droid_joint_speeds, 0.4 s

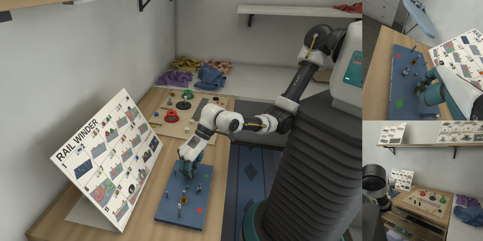R joints 26 -2 89 5 -73 -10, 590 -200 41, 7 1 -100, 98 17 7, 7, tips 15 36 124, 24 58 126, 6 58 125, -10 42 56, -22 41 51. Torso joints 345. Base. Camera 936 279 642, -45 -71 -54, -85 53 0

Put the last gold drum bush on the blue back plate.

[0.00, 0.00, -0.03, 0.00, 0.04, 0.00, 1.00, -0.001, -0.023, 0.010, 0.002, 0.015, 0.006, 0.001, 0.013, 0.006, 0.000, 0.000, 0.000, 0.000, 0.000, 0.000, 0.000, 0.000, 0.000, 0.000]
